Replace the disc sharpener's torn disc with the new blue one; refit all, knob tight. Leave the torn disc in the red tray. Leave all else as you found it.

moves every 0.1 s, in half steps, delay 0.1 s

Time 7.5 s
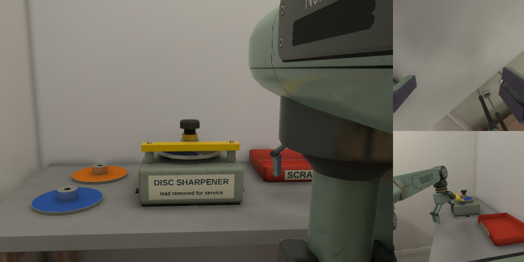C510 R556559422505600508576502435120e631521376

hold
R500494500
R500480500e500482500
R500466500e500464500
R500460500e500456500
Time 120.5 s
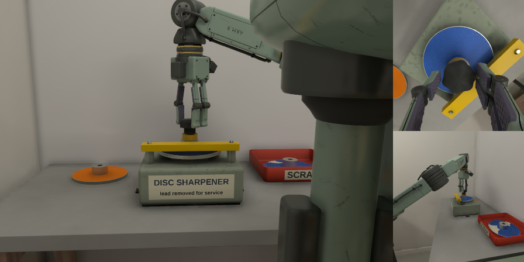C510 R494531458500600499583500444056e566505415

R500500500500388500500
R500500500500386500500
R500500500500390500500
R500500500502390501500
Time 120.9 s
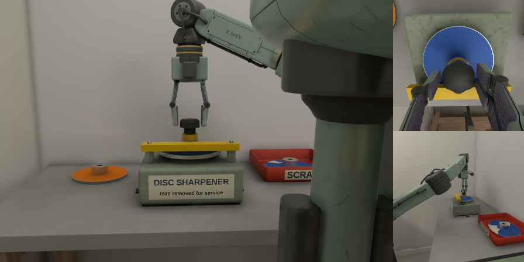C510 R494531458500600499597500524056e564510418

R500502500500388500500e502502501
R500502500500386500500
R500500500500388500500e501498498
R500500500500386500500
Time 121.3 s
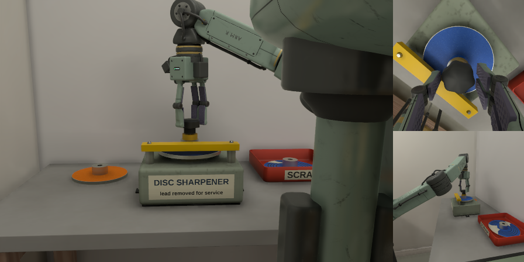C510 R494531458500600500548500588056e564510418

R500498500500388500500e501498498
R498500499500388500500
R500500500500386500500e501498498
R500500500500386500500
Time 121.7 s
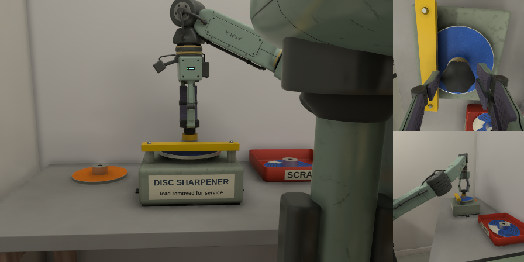C510 R494531458501600500478500598056e564510418

R500500500500388500500e501498498
R498500499500388500500
R500500500500388500500e503500499
R500500500500388500500
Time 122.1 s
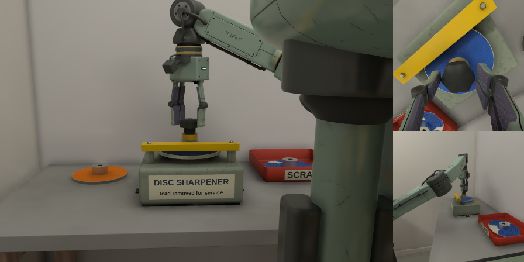C510 R494531458500600500408500540056e564511418

R502500501500388500500e503498499
R500500500500390500500
R500500500500386500500e501498498
R500500500500396500500
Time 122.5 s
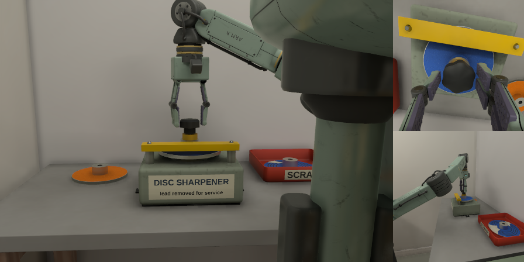C510 R494531458500600500409500459056e565511419

R500500500500434500500e501498498
hold
hold
hold
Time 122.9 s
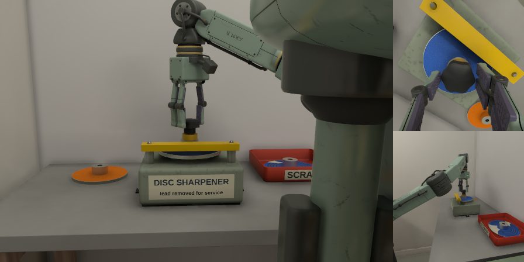C510 R494531458500600500425500434056e565511418

R500500500500500500482
hold
hold
hold
hold
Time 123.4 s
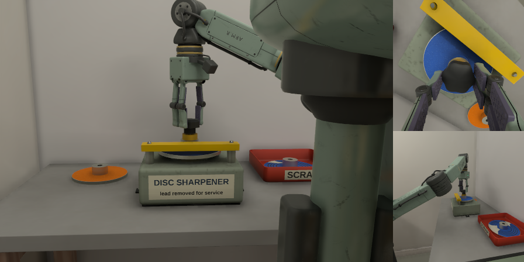C510 R494531458500600500425500434047e565511418

hold
hold
hold
R500500500500526500500
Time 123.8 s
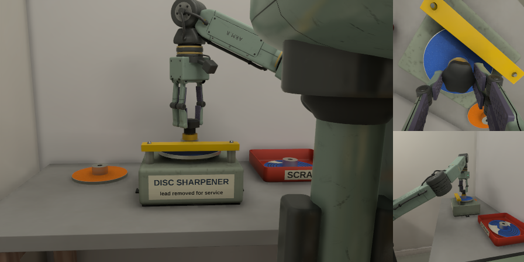C510 R494531458500600500425500434047e565511418

R500500500500570500500
R500500500500600500500
R500500500500610500500
R498500499500612500500
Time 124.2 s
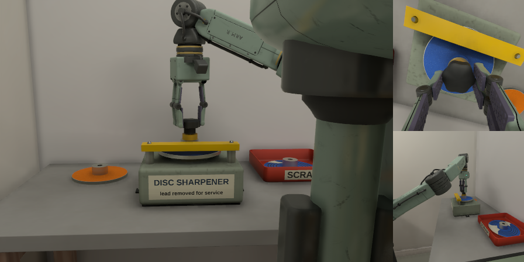C510 R494531458500600501402500482047e565508417

R498500499500610500500
R498500499500610500500
R500500500500612500500
R500500500500614500500
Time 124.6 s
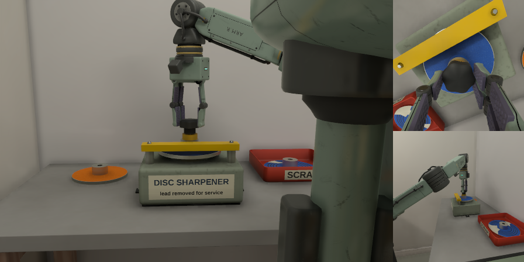C510 R495531458500600500420500560047e566504415

R498500499500614500500e500488493
R498500499500610500500
R498500499500612500500e498498499
R499500502500610500500e497506505
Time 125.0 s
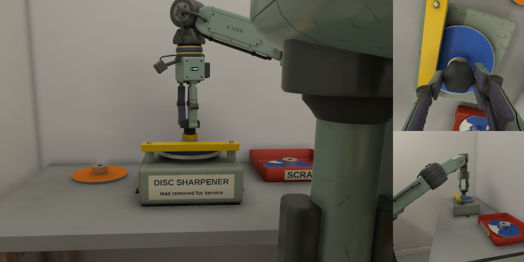C510 R495531458501600500491500600047e566502413

R499500502500610500500
R499500502500612500500e500500500
R499500502500612500500e499502502
R499500502500612500500e499502502
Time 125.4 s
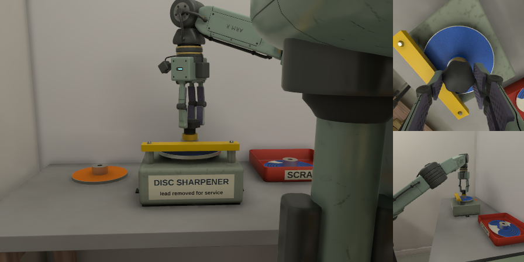C510 R494531458500600500559500581047e566502413

R499500502500612500500e499502502
R499500502500614500500
R499500502500614500500e499504502
R500500500500612500500
